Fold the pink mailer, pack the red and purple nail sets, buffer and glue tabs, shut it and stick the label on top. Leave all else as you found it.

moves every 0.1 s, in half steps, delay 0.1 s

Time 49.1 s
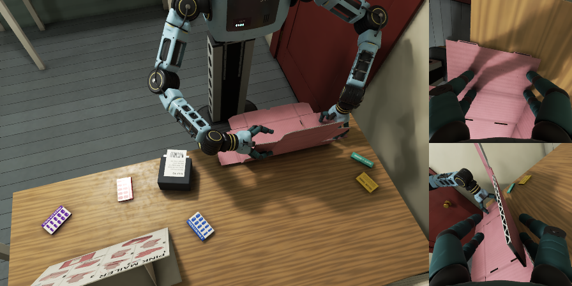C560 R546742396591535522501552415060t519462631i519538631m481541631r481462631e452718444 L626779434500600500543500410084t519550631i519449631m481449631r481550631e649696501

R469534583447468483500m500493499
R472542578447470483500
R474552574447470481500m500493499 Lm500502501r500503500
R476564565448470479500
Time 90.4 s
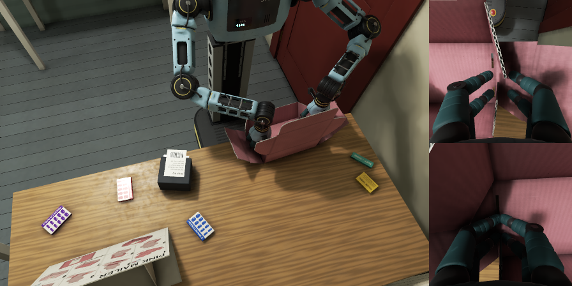C560 R544779412500600500596500530000t519495630i519506630m481506630r481493630e472716437 L602770435499600500595501532023t519520631i519481631m481482631r481520631e644703497

L491504498t500494500i500505500m500506500r500495500
L489500496t500494500i500506500m500506500r500495500
L489500496500498500500t500494500i500505500m500505500r500495500
L489498498t500494500i500505500m500506500r500495500
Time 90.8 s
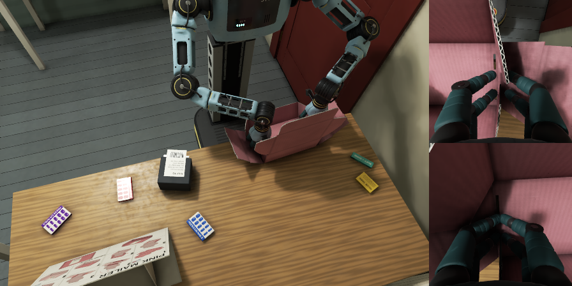C560 R544779412500600500596500530000t519495630i519506630m481506630r481493630e472716437 L601771434499600500595501533011t519513632i519486631m481488631r481515631e644704497

Lt500494500i500505500m500506500r500495500
R500504500t500510495i500484491 Lt500494500i500505500m500506500r500495500
R505500497502498500500t500505497i500490494m500489494r500511494 Lt500495500i500505500r500495500
R510496492502496500500t500495500i500503499m500502499r500499499 Lt500497499i500503499m500503499r500498499
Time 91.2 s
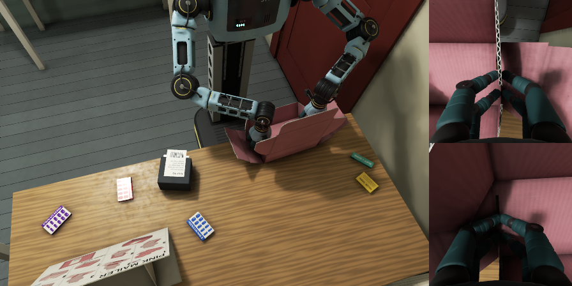C560 R544779412500600500596500530000t519495630i519506630m481506630r481493630e472716437 L600771434499600500594501533000t519507632i519491632m481493632r481511631e643704496

R514492489502494500500t500488501i500511501m500510501r500490501 Lt500493496i500510495m500510495r500490495
R516480490t500491501i500509501m500508501r500493501 Lt500489494i500517491m500517491r500484492
R511440495500496500500t500489501i500512502m500513501r500487501 Lt500487493i500520489m500519489r500481490
R504396499m500508501r500493501
